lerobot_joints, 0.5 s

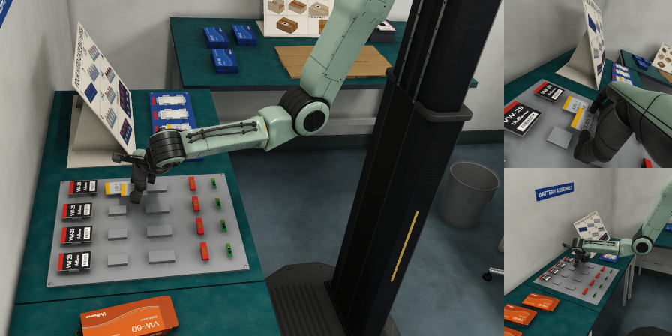R joints -13 14 75 -40 -87 112, 621 -21 39, 27 -2 -96, -5 -100 0, 26, tips 23 25 129, 22 87 130, 8 53 80, -13 50 71. Torso joints 771. Base. Camera 628 1054 911, -23 -77 -59, -97 21 9
{"j1.pos": -12.8, "j2.pos": 14.3, "j3.pos": 75.2, "j4.pos": -39.8, "j5.pos": -87.1, "j6.pos": 112.2, "grip.pos": 22, "thumb_x.pos": 22.6, "thumb_y.pos": 25.0, "thumb_z.pos": 129.0, "index_x.pos": 22.2, "index_y.pos": 86.7, "index_z.pos": 130.4, "middle_x.pos": 8.1, "middle_y.pos": 52.5, "middle_z.pos": 80.4, "ring_x.pos": -13.4, "ring_y.pos": 49.9, "ring_z.pos": 71.2, "t1.pos": 771.2, "forward.pos": 0.0, "left.pos": 0.0, "turn_left.pos": 0.0}

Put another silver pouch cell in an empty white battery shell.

{"j1.pos": -4.6, "j2.pos": 1.0, "j3.pos": 91.6, "j4.pos": -40.4, "j5.pos": -83.1, "j6.pos": 104.7, "grip.pos": 19, "thumb_x.pos": 22.0, "thumb_y.pos": 26.9, "thumb_z.pos": 128.1, "index_x.pos": 22.7, "index_y.pos": 82.5, "index_z.pos": 129.3, "middle_x.pos": 8.1, "middle_y.pos": 52.5, "middle_z.pos": 80.3, "ring_x.pos": -13.3, "ring_y.pos": 49.9, "ring_z.pos": 71.1, "t1.pos": 771.2, "forward.pos": 0.0, "left.pos": 0.0, "turn_left.pos": 0.0}
